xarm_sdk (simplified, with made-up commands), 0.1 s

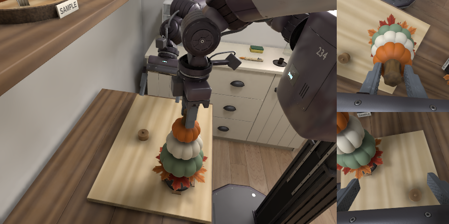R 511 -39 251, 10 64 -77, 99 -15 0, 110. L 419 117 307, -1 0 -100, -27 96 0, 36. Camera 445 497 649, 5 -75 -66, -99 -11 5
right.set_servo_cartesian([511.3, -38.6, 250.7, -180.0, -40.0, 81.1])
right.set_gripper_position(850)
left.set_servo_cartesian([419.2, 117.0, 307.3, 179.9, -0.3, -164.4])
left.set_gripper_position(279)

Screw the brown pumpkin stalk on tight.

right.set_servo_cartesian([511.4, -38.8, 250.6, -180.0, -40.0, 81.1])
left.set_servo_cartesian([419.3, 116.9, 307.3, 179.9, -0.3, -158.6])
